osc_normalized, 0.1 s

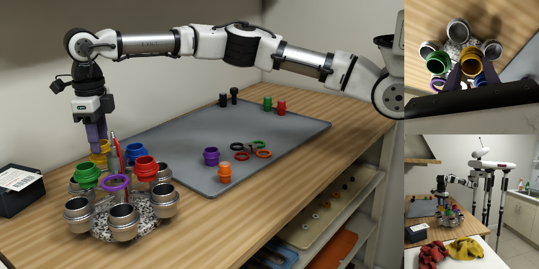R 731 445 173, -2 1 -100, 60 -80 -2, 40. Base. Camera 9 853 541, 63 -65 -41, -73 -68 -5

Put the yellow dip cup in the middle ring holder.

[0.001, 0.003, -0.001, 0.000, 0.000, 0.000, 0.47, 0.000, 0.000, 0.000]
